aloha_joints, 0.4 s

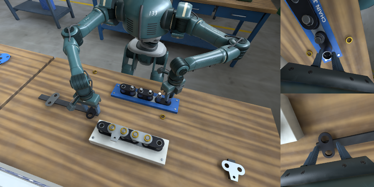R joints 84 16 -89 56 -94 86 40, 592 -113 26, 0 1 -100, 0 -100 -1, 58. L joints 91 58 -94 112 -90 87 -75, 422 249 70, 0 0 -100, -78 63 0, 28. Torso joints 375. Base. Camera 908 215 673, -60 -15 -78, -29 96 4
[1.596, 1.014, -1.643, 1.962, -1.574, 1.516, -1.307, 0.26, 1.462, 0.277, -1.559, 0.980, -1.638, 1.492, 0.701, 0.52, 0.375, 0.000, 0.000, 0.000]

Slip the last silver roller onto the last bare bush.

[1.572, 1.011, -1.670, 1.956, -1.603, 1.477, -1.307, 0.35, 1.461, 0.274, -1.560, 0.975, -1.639, 1.491, 0.699, 0.29, 0.374, 0.000, 0.000, 0.000]
